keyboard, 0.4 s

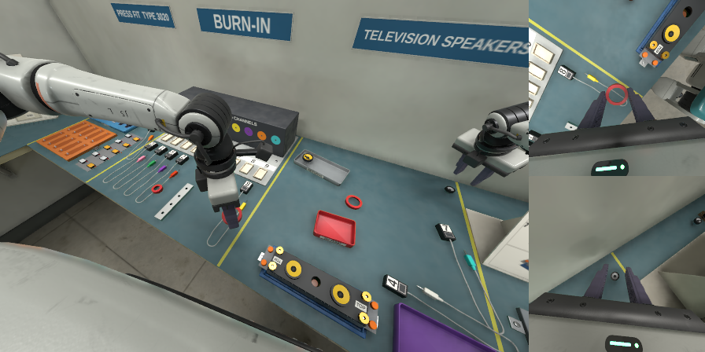R 648 414 379, 49 85 18, 34 0 -94, 40. L -82 392 230, 0 100 0, 26 0 -96, 50. Base. Camera 498, 0 74 67, 100 0 0

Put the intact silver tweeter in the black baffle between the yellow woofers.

R> a2 f49 s1 L> x6
